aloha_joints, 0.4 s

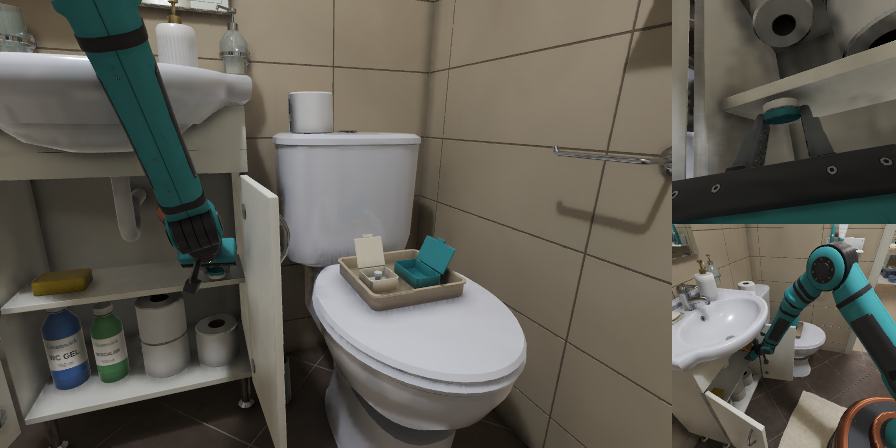R joints -20 41 111 -29 -22 18, 880 340 25, 61 42 -67, -56 83 0, 35. Camera 293 -243 360, 87 41 -28, 43 -90 1
[-0.348, 0.720, 1.932, -0.510, -0.380, 0.312, 0.32]

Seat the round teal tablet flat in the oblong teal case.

[-0.344, 0.696, 1.956, -0.502, -0.397, 0.301, 0.28]
